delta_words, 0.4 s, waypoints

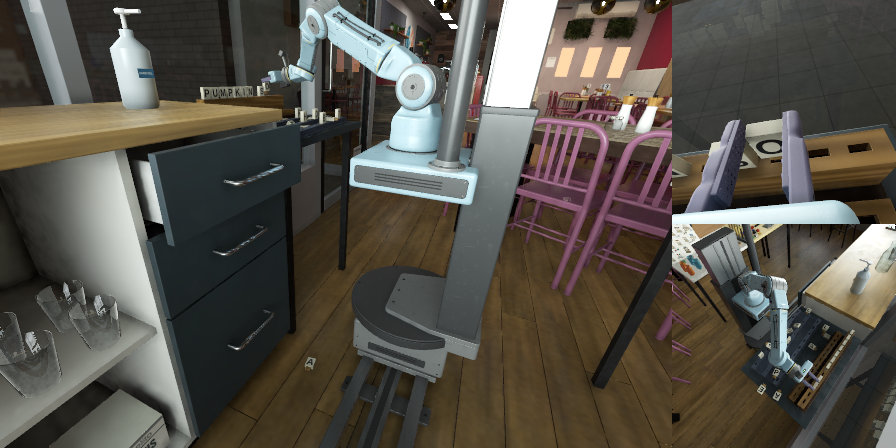R -298 19 1554, -89 22 41, 42 -1 91, 31. Base. Camera 982, 1 42 91, 100 -3 0

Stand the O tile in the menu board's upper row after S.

R left 1 down 6 near 2 tipaway 0 close 10 B500500500
